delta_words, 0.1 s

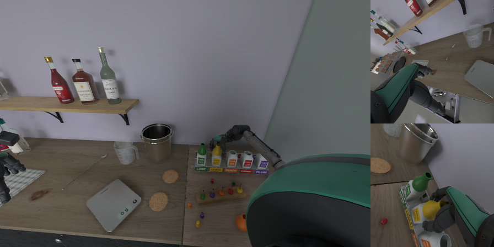R 190 518 594, 1 100 -1, -58 1 82, 61, tips 15 9 124, 24 84 126, 6 85 125, -10 40 66, -22 39 59. L -500 335 251, 0 100 0, 58 0 -81, 96, tips 15 12 123, 21 -106 124, 4 -106 125, -13 -107 122, -28 -104 102. Base. Head -36 29. Camera 656, 0 49 87, 100 0 0

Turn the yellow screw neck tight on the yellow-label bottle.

R right 1 up 2 away 2 ccw 23 tipleft 1 close 8t500505500i500496500m500495500r500500500l500499501 L right 0 B500500500
